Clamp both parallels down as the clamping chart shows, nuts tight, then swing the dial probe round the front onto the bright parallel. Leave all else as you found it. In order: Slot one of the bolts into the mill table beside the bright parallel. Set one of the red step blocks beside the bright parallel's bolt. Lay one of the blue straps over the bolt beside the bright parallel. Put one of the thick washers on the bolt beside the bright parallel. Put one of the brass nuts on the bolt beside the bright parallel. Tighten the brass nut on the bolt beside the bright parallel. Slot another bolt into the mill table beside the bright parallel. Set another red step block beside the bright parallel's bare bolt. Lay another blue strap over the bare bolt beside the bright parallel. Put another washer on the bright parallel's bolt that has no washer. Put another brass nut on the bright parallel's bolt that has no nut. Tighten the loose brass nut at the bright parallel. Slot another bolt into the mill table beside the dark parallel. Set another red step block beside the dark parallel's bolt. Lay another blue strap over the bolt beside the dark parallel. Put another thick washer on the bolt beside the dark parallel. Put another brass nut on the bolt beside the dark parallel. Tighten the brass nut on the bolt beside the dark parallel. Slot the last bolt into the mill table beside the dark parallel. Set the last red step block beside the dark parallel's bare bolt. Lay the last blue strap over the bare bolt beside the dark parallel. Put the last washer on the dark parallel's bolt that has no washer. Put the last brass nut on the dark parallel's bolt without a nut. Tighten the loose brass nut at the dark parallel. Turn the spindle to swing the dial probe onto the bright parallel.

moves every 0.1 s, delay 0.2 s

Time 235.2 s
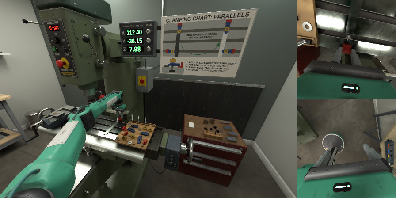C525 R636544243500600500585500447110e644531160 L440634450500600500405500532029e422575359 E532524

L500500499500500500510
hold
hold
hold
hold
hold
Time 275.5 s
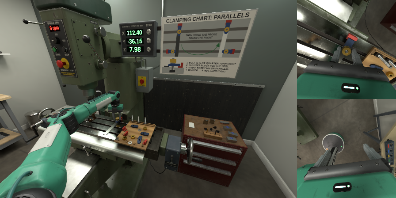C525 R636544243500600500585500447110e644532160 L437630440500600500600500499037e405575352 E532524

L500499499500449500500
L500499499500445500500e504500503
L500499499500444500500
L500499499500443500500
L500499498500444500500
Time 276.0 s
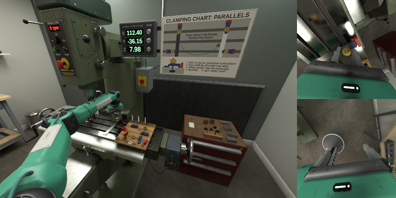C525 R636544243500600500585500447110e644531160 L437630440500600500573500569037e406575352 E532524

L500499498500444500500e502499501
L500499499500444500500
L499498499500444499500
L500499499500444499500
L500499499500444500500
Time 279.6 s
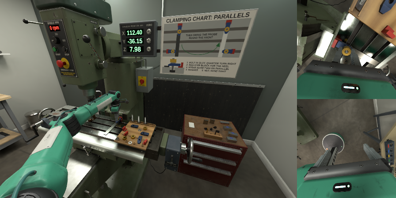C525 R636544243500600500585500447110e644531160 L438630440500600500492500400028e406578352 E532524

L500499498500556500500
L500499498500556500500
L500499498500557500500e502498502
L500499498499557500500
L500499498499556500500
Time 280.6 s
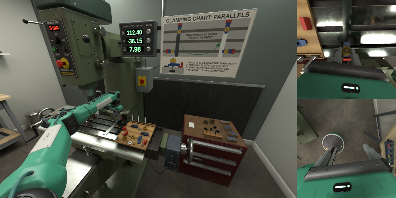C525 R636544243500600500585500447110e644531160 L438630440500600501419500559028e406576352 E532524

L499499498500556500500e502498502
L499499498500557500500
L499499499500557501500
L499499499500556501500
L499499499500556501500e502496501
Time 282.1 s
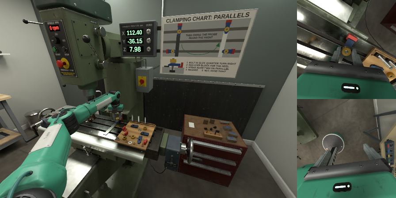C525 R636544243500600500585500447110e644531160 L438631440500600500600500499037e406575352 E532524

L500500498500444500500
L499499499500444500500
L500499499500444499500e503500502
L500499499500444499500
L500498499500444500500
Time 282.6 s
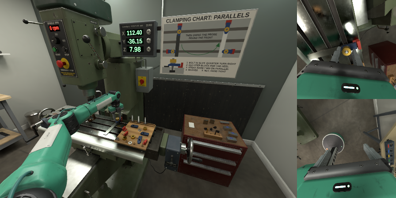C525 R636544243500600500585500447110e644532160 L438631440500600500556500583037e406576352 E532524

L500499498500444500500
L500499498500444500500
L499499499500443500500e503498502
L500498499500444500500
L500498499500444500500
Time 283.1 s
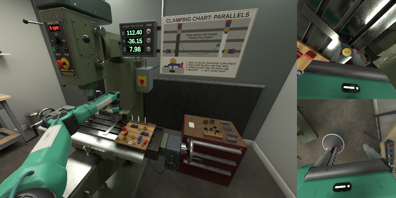C525 R636544243500600500585500447110e644531160 L438631440500600500455500590037e406576352 E532524

L500500499500444500500
L500499499501444500500
L500499499501444499500
L499499498500444499500e502499502
L499499498500443500500
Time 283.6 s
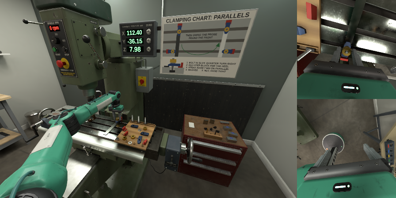C525 R636544243500600500585500447110e644532160 L438631440499600500401499515037e406577352 E532524

L500498499500444500500
L501499499500444499500
L500499499500444500500
L499499499500444500500e502500500
L500499499501444500500
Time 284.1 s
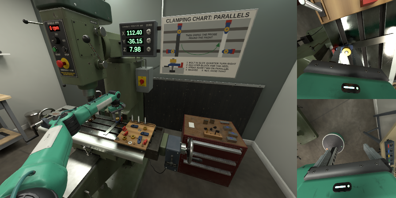C525 R636544243500600500585500447110e644531160 L438630440500600500438500421037e406578352 E532524

L500498498501443500500
L500499498500444499500
L499499499500444499500e503501502
L500499499500456500500
L500498499500478500500
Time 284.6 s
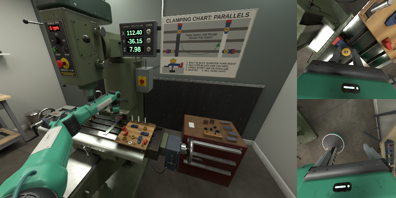C525 R636544243500600500585500447110e644531160 L438630440500600500538500408037e406579352 E532524

hold
hold
L499499499500501500463
hold
hold
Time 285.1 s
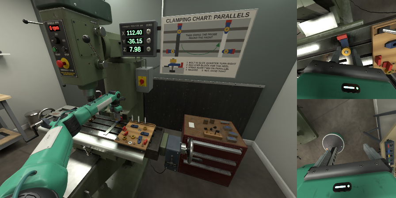C525 R636544243500600500585500447110e644531160 L438630440500600500572500430037e407579352 E532524

hold
L500499498501504500500
L500499498501523501500
L499500499500544501500
L499500499500554501500
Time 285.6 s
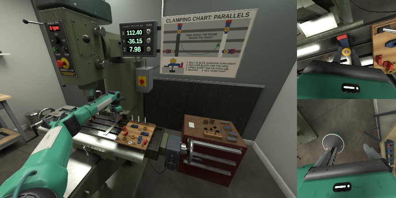C525 R636544243500600500585500447110e644531160 L437630440500600500570500428029e406579352 E532524

L499500499500557500500e501496501
L499500499500556500500
L499500499500556501500
L499500499500557501500
L499500499500557501500
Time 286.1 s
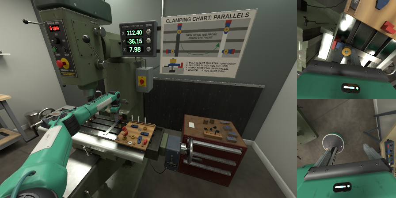C525 R636544243500600500585500447110e644531160 L437631440500600500472500404029e406578352 E532524

L500500499500556500500
L500500499500556500500e502496502
L500500499500556501500
L500500499500557501500
L500500499500557501500
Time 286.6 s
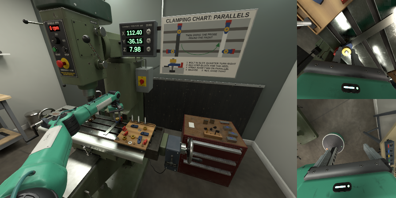C525 R636544243500600500585500447110e644531160 L437630440500600500405500468029e406577352 E532524

L499500498500556500500
L499500498500556500500
L500500498499556501500e503497501
L500500499499556501500
L500500498499556501500
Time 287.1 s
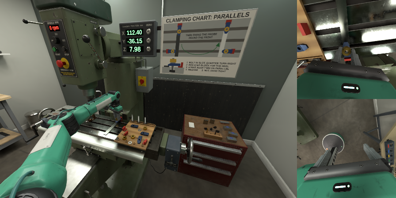C525 R636544243500600500585500447110e644531160 L437630440500600501426500567029e405577352 E532524

L499499498500556500500
L499499498500557500500
L499499498500557501500e502497502
L499499498500556501500
L499499498499556501500
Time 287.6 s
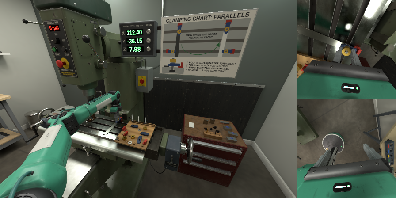C525 R636544243500600500585500447110e644531160 L437631440500600501533499594029e405576352 E532524

L499499499499556501500
L499499498500556501500
L499499498500552500510e501497501
L499499498500533500508
L499499499500512500500
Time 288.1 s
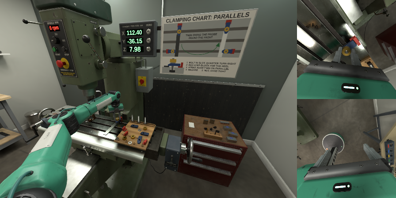C525 R636544243500600500585500447110e644531160 L437631440500600501596500528029e405576352 E532524

hold
L501499499500496500500
L501499499500476500500
L500498499500456500500
L499498499500446500500
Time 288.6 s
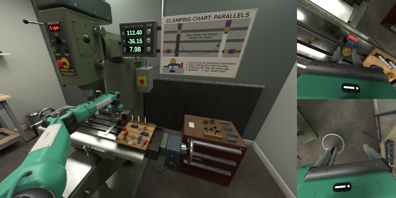C525 R636544243500600500585500447110e644531160 L437631440500600500600500501037e405575352 E532524

L500499498500444500500e502500500
L500500498500444500500
L500499499500444500500
L500499499500444499500
L500499499501444500500e502500501
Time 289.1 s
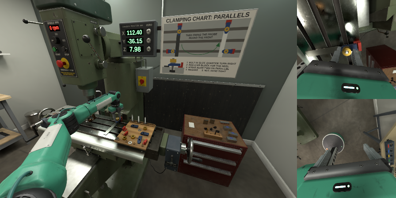C525 R636544243500600500585500447110e644531160 L437631440499600500557500582037e406575352 E532524

L499499499501444500500
L500498499500444500500
L500499498500443499500
L500499499500443499500e503500502
L499499499500444500500
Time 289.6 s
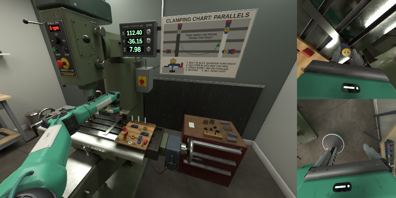C525 R636544243500600500585500447110e644532160 L437631440499600500456499590037e406576352 E532524

L500498499500444500500
L500499498501444500500
L500499498501444500500
L500499499500444499500e503501501
L500499499500444499500
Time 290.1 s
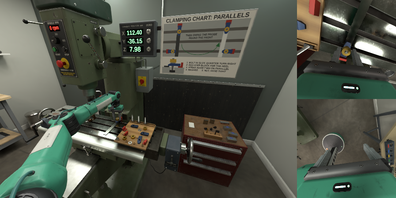C525 R636544243500600500585500447110e644531160 L437631440499600500400499495037e406578352 E532524

L500498499500444500500
L500499499500443500500e503499501
L500499499501444500500
L499498499501444500500
L500499498501444499500
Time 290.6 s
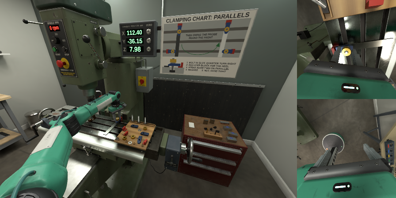C525 R636544243500600500585500447110e644531160 L437631440500600500447500415037e406578352 E532524

L500499498500444499500
L500499499500444500500
L500499499500447500500e503500501
L500499499501467500500
hold
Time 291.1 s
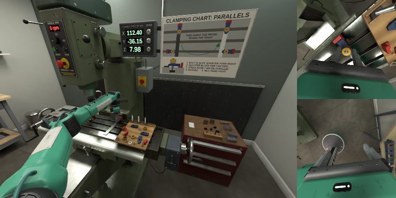C525 R636544243500600500585500447110e644532160 L437631440500600500548500412037e407579352 E532524

L499499498500499500500
hold
L500499499500500500463
hold
hold
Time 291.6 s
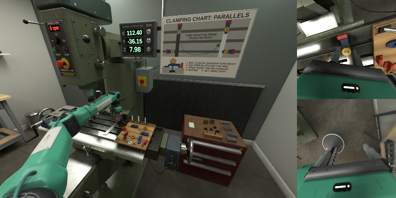C525 R636544243500600500585500447110e644532160 L437631440500600500571500430037e406579352 E532524

hold
L500498499500504500500
L500498499500523500500
L500498499499545500500
L500498499499554499500
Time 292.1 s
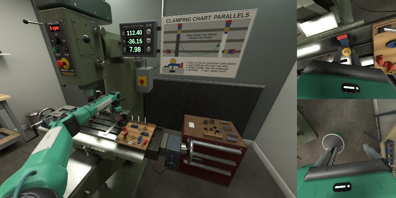C525 R636544243500600500585500447110e644532160 L437631440499600500570500428029e406579352 E532524

L500498498500556499500e500497500
L500498498500556499500
L500498498500556500500
L500498498500556500500
L500498498499556500500
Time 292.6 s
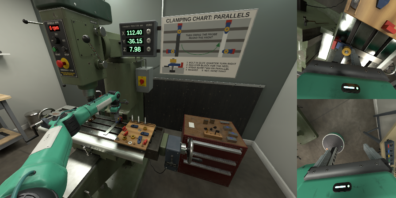C525 R636544243500600500585500447110e644532160 L437631440500600500481500402029e406578352 E532524

L500498498499556500500e504496502
L500498498500556501500
L500498498500556500500
L500498498499556500500
L500498498499557501500
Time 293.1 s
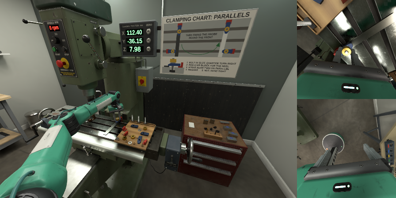C525 R636544243500600500585500447110e644531160 L437631440500600500405500468029e406577352 E532524

L499498497500556501500e502496502
L499498497500556500500
L499498498500556500500
L499498498500556501500
L499498498500556500500
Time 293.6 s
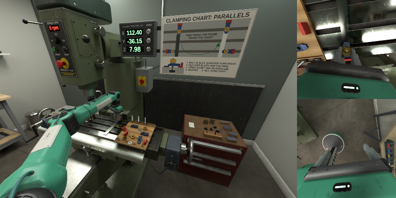C525 R636544243500600500585500447110e644532160 L438631440500600500426500567029e406576352 E532524

L499498498500556500500
L499498498500557500500e503496503
L499498498500557500500
L498498499500554500500
L498498499500541500500
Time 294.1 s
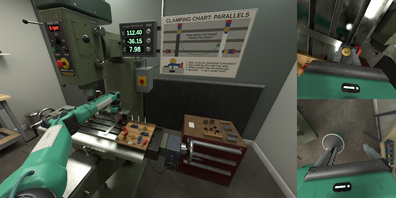C525 R636544243500600500585500447110e644532160 L438631440500600500522500598029e406576352 E532524

L500499499500492500500
hold
hold
hold
hold
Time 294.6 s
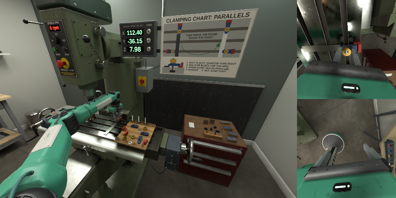C525 R636544243500600500585500447110e644531160 L438631440500600500553500585029e406576352 E532524

L500499498500511501500
L500499498500523501500
L500499499500529501500
L500499499500529500500
L500499499500527500500e502497501
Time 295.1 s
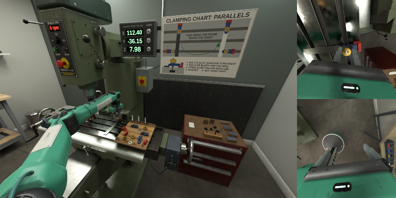C525 R636544243500600500585500447110e644531160 L438631440500600500568500573029e406576352 E532524

L500499499500525500500
L500499499500522500500
L500499499500520500500
L500499499500513500500
hold
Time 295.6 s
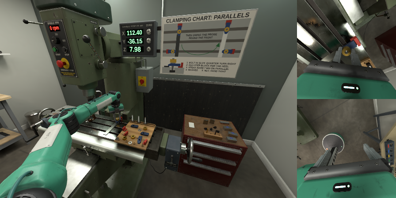C525 R636544243500600500585500447110e644531160 L438631440499600500593501537029e406576352 E532524

hold
L500499498500502500510
hold
hold
L500498499
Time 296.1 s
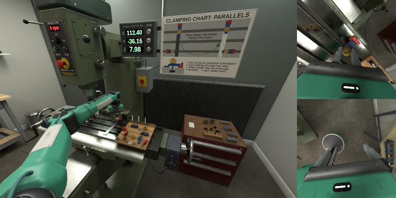C525 R636544243500600500585500447110e644531160 L438631440500600500595500530033e406576352 E532524

hold
hold
hold
L499488499
L498476499
L499466498
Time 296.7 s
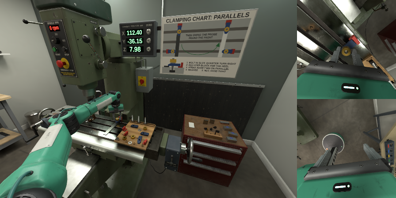C525 R636544243500600500585500447110e644531160 L438631440499600500596501529039e406575352 E532524

L500463498
L506469498500498500500
L514479496500495500496
L527490494500486500500
L538496492500477500493e514499507
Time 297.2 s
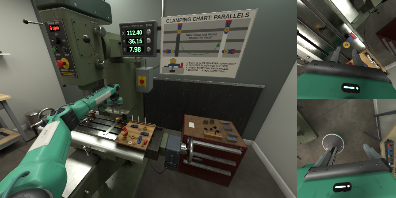C525 R636544243500600500585500447110e644531160 L439615440500600500595500531039e407570353 E532524

L550499490500470500500e518501507
L557498489500465499496e523502509
L560499488500463499500
L559499488500463500496
L556499488500464500500
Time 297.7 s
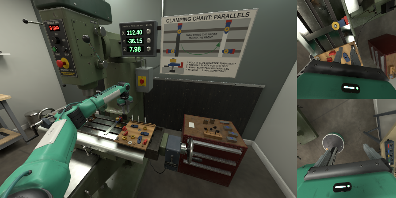C525 R636544243500600500585500447110e644531160 L464613435500600500568500573026e416571358 E532524

L550498489500468499500
L540499491500476499500
L530501493500484500500
L519506495500492500500
L511509497500498500497e510501502
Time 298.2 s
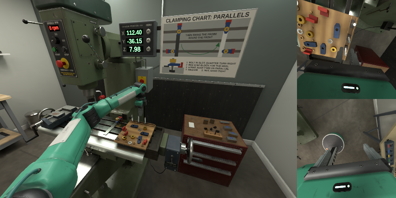C525 R636544243500600500585500447110e644531160 L489613431500600500521500598022e428573361 E532524

L504507499500500500497
hold
hold
hold
hold
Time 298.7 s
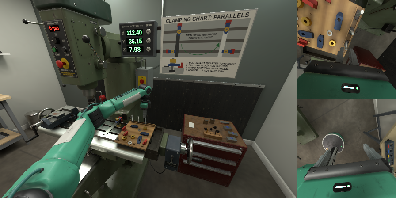C525 R636544243500600500585500447110e644532160 L495616430500600500514500599019e432574362 E532524

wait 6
L500509498
L500518497
L499520498
L499515499500500499500
L499509499
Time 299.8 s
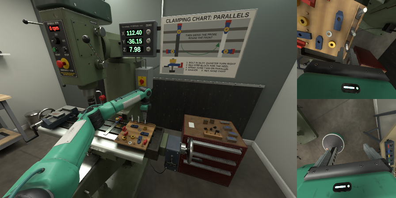C525 R636544243500600500585500447110e644532160 L495622429500600500514500599019e432576362 E532524

hold
hold
L499499499500500500481
hold
hold
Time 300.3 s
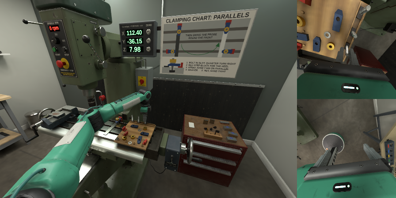C525 R636544243500600500585500447110e644532160 L495625429500600500514500599019e431578361 E532524

hold
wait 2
L499488498
L498478496
L492478488
L484486479
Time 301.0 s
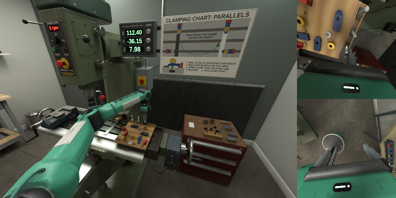C525 R636544243500600500585500447110e644532160 L495622429500600500514500599008e431577361 E532524

L471493470
L460498466500500500500e450498483
L448500471501500500500
L439500479502500499500
L435501486503500498500
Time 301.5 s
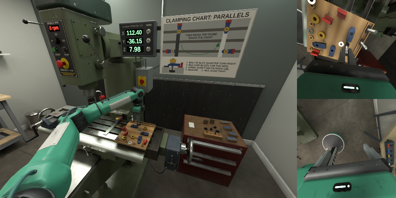C525 R636544243500600500585500447110e644532160 L481617416500600501514499599008e414575356 E532524

L434501489504500499500
L436500490504500499500
L441500491503500499500
L452503492502499499500
L463506493502499500500
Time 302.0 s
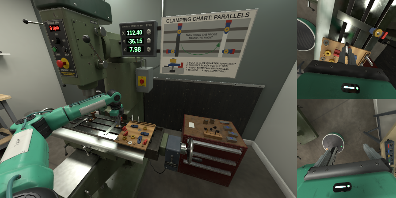C525 R636544243500600500585500447110e644531160 L447618409503600508514492599008e385572338 E532524

L479511496501500500500
L491514498
L498510499
hold
hold
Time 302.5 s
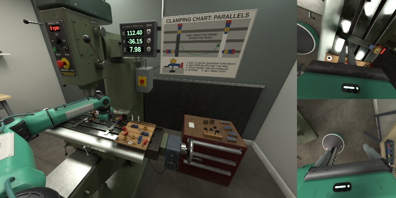C525 R636544244500600500585500447110e645531160 L433624407503599510514490599008e375568328 E532524

hold
hold
hold
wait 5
L500501499
L500503499
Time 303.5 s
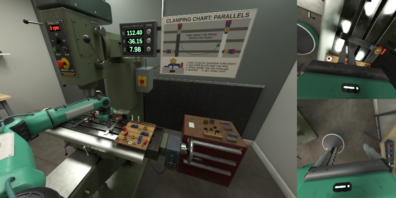C525 R636544243500600500585500447110e644531160 L433624407503599510514490599008e375568328 E532524

L500504499
L500503499
L500503499
L500503499
L500503499
